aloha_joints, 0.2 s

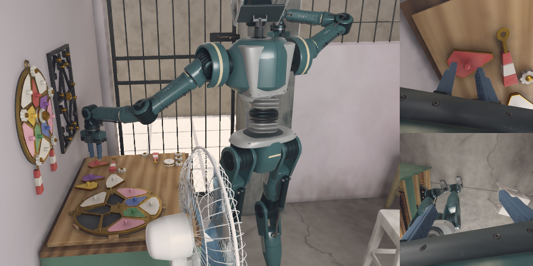R joints -3 113 32 128 -54 97 -132, 285 -304 455, 0 0 -100, 0 -100 0, 110. L joints 12 54 6 54 -130 84 -83, 350 652 64, 0 0 -100, -78 -63 0, 34. Torso joints 491. Base. Camera -1289 934 753, 84 -42 -34, -45 -89 -1
[0.207, 0.947, 0.107, 0.946, -2.261, 1.473, -1.449, 0.31, -0.044, 1.965, 0.567, 2.234, -0.941, 1.696, -2.312, 1.00, 0.491, 0.000, 0.000, 0.000]

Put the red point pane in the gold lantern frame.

[0.226, 0.931, 0.086, 0.902, -2.269, 1.440, -1.465, 0.31, -0.044, 1.965, 0.567, 2.234, -0.941, 1.696, -2.312, 1.00, 0.491, 0.000, 0.000, 0.000]
